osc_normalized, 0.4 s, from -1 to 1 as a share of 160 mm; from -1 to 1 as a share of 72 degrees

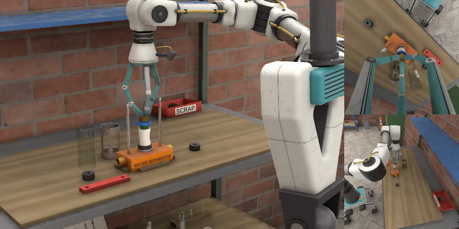R 591 -103 171, 0 2 -100, 8 100 2, 13, tips 0 -14 200, 12 7 199, -10 7 199. Base. Camera -491 1066 637, 61 -74 -29, -77 -64 -1

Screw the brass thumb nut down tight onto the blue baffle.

[-0.002, 0.004, 0.001, 0.001, 0.005, -0.708, 0.81, 0.000, 0.000, 0.000, 0.002, -0.001, 0.001, -0.014, -0.001, -0.005, 0.000, 0.000, 0.000]
